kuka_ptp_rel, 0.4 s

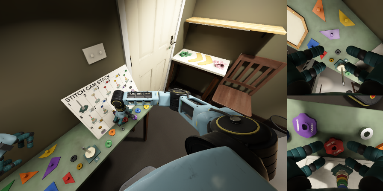R joints 54 28 -73 90 59 -89 -59, 467 -98 15, 0 0 -100, -45 89 0, 38, tips 19 -27 112, 19 27 112, -19 27 112, -19 -27 111. L joints 118 69 -123 111 -83 80 6, 441 321 173, 0 0 -100, 85 -53 0, 36, tips 19 26 111, 19 -26 110, -19 -26 110, -19 26 111. Torso joints 732. Base. Camera 122 -40 611, 58 -35 -74, -52 -85 0

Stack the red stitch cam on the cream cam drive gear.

R: PTP_REL {A1 -1.37, A2 -0.50, A3 -0.52, A4 -2.07, A5 -1.12, A6 2.45, A7 -0.56}
R: GRIP(28.4)
R: SET_thumb({thumb_x 0.0, thumb_y 1.9, thumb_z -0.3})
R: SET_index({index_x 0.0, index_y -1.6, index_z -0.1})
R: SET_middle({middle_x 0.0, middle_y -1.6, middle_z -0.1})
R: SET_ring({ring_x 0.0, ring_y 1.6, ring_z -0.1})
L: GRIP(35.6)
